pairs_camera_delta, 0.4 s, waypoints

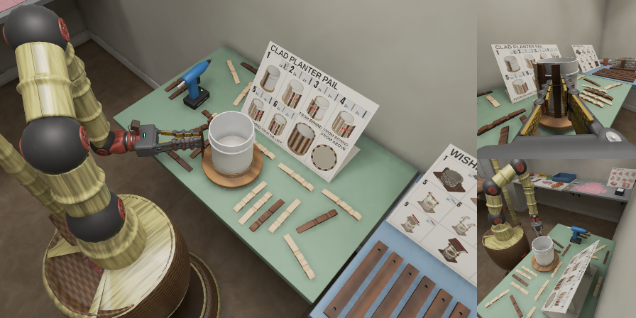R -134 -64 1058, 100 -5 5, 7 83 -55, 18. Base. Camera 1001, 0 -55 -83

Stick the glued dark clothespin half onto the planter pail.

position x=+5 y=+0 z=+0 rotation rx=+0.3 ry=+0.6 rz=-0.7 grip=-3 | base forward=+0 left=+0 turn_left=+0.0
